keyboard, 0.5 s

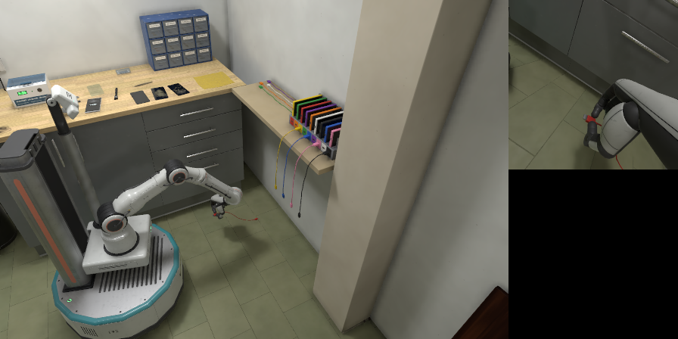R -252 1524 1495, -15 99 -3, -53 -6 85, 2, tips 24 49 154, 26 81 156, 9 64 89, -15 61 80, -31 60 72. Base. Camera 1728, -1 61 79, 100 1 0

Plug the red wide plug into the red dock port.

> d31 r107 w3 e15 x1
